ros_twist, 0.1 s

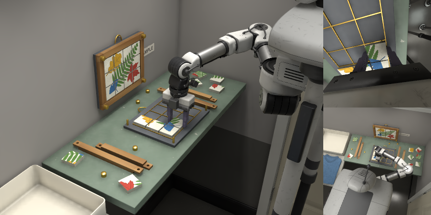R 585 36 33, 0 0 -100, -100 -8 0, 53. Base. Camera -57 1033 827, 50 -69 -53, -81 -59 2

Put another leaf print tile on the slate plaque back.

twist: {linear: {x: 0.000, y: 0.000, z: 0.000}, angular: {x: 0.00, y: 0.00, z: 0.00}}
gripper: {position: 0.066}
cmd_vel: {linear: {x: 0.000, y: 0.000}, angular: {z: 0.00}}
